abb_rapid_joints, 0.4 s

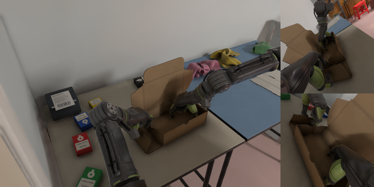R joints 89 21 -104 92 57 -50 55, 535 16 16, 2 0 -100, 85 52 1, 53, tips 13 -1 124, 15 89 125, 6 44 70, -10 41 62, -22 39 56. L joints 46 32 -22 75 85 -88 -60, 541 201 39, 6 -20 -98, -20 96 -21, 13, tips 17 -26 105, 18 -66 106, 7 -43 69, -10 -40 61, -21 -39 55. Torso joints 286. Base. Camera 70 495 616, 69 -42 -59, -54 -84 -3
T_ROB_R: MoveAbsJ [89.0,21.0,-104.2,92.2,57.1,-49.6,54.9], vmax, fine, tool0;
T_ROB_R: g_MoveTo 52.6;
T_ROB_R: Set_thumb [13.1,-0.9,123.8];
T_ROB_R: Set_index [14.5,89.2,125.4];
T_ROB_R: Set_middle [6.4,44.0,69.8];
T_ROB_R: Set_ring [-9.8,41.0,62.2];
T_ROB_R: Set_little [-21.6,39.4,56.1];
T_ROB_L: MoveAbsJ [45.7,31.9,-21.5,75.4,84.6,-87.7,-59.9], vmax, fine, tool0;
T_ROB_L: g_MoveTo 13.2;
T_ROB_L: Set_thumb [17.0,-26.4,104.7];
T_ROB_L: Set_index [17.6,-65.8,105.9];
T_ROB_L: Set_middle [6.6,-43.5,69.2];
T_ROB_L: Set_ring [-9.8,-40.5,61.2];
T_ROB_L: Set_little [-21.1,-39.4,55.2];
Set_torso [285.5];
Set_base [0.0,0.0,0.0];

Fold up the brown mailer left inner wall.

T_ROB_R: MoveAbsJ [87.3,21.1,-105.2,92.1,54.6,-48.7,56.1], vmax, fine, tool0;
T_ROB_R: g_MoveTo 48.8;
T_ROB_R: Set_thumb [15.1,3.1,124.8];
T_ROB_R: Set_index [15.6,89.8,125.8];
T_ROB_R: Set_middle [6.4,44.0,71.2];
T_ROB_R: Set_ring [-9.8,41.0,63.4];
T_ROB_R: Set_little [-20.6,39.4,57.0];
T_ROB_L: MoveAbsJ [49.2,33.1,-25.5,73.9,80.8,-91.7,-60.0], vmax, fine, tool0;
T_ROB_L: g_MoveTo 7.6;
T_ROB_L: Set_thumb [17.7,-30.7,105.1];
T_ROB_L: Set_index [18.6,-61.8,105.9];
T_ROB_L: Set_middle [6.6,-43.4,68.2];
T_ROB_L: Set_ring [-9.8,-41.1,60.0];
T_ROB_L: Set_little [-20.9,-39.9,54.7];
Set_base [0.0,-0.1,0.0];
